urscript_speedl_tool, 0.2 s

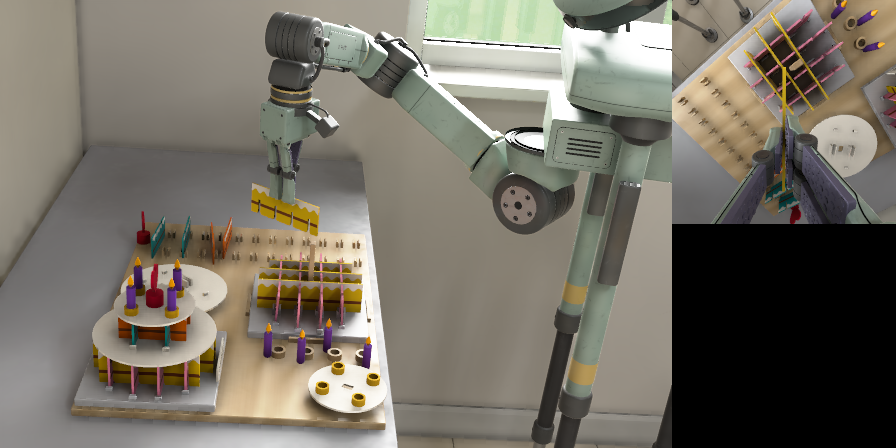R -39 573 1328, -1 100 0, -59 0 -81, 2. Camera 1570, 3 43 90, 100 -7 0

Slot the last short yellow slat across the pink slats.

speedl(in_tool([0.116, 0.066, -0.033, 0.00, 0.00, -0.71]), a=5)
rq_move(255)
